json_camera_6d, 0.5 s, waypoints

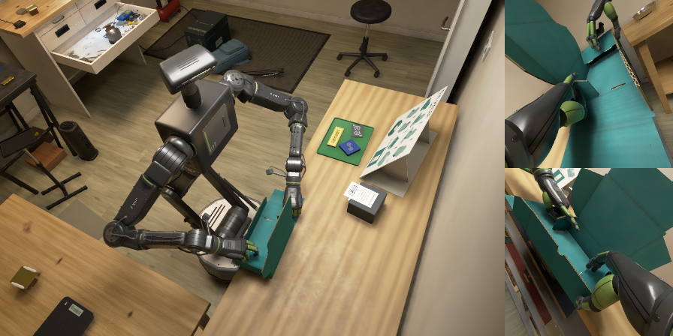R -33 323 1307, 29 57 77, 96 -20 -21, 64, tips 16 11 125, 24 90 126, 6 90 126, -10 40 66, -21 39 60. L 148 208 1445, 4 84 54, 16 -54 83, 0, tips 22 -87 79, 28 -148 90, 6 -40 64, -10 -38 58, -22 -38 54. Base. Camera 2138, -11 -60 -79
{"right": {"position": [-0.033, 0.323, 1.307], "rotation": [-0.036, -0.794, 0.607, 0.956, -0.205, -0.210], "gripper": 0.064, "thumb": [0.016, 0.011, 0.125], "index": [0.024, 0.090, 0.126], "middle": [0.006, 0.090, 0.126], "ring": [-0.010, 0.040, 0.066], "little": [-0.021, 0.039, 0.060]}, "left": {"position": [0.148, 0.208, 1.445], "rotation": [-0.987, -0.056, 0.153, 0.159, -0.539, 0.827], "gripper": 0.000, "thumb": [0.022, -0.087, 0.079], "index": [0.028, -0.148, 0.090], "middle": [0.006, -0.040, 0.064], "ring": [-0.010, -0.038, 0.058], "little": [-0.022, -0.038, 0.054]}, "base": [0.000, 0.000, 0.000]}

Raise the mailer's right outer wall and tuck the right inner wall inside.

{"right": {"position": [-0.031, 0.325, 1.309], "rotation": [-0.036, -0.794, 0.607, 0.956, -0.203, -0.210], "gripper": 0.060, "thumb": [0.015, 0.014, 0.125], "index": [0.023, 0.090, 0.126], "middle": [0.005, 0.088, 0.126], "ring": [-0.010, 0.041, 0.065], "little": [-0.021, 0.039, 0.059]}, "left": {"position": [0.151, 0.214, 1.460], "rotation": [-0.987, -0.053, 0.153, 0.155, -0.580, 0.799], "gripper": 0.000, "thumb": [0.022, -0.087, 0.078], "index": [0.027, -0.141, 0.100], "middle": [0.006, -0.040, 0.064], "ring": [-0.010, -0.038, 0.058], "little": [-0.022, -0.038, 0.054]}, "base": [0.000, 0.000, 0.000]}
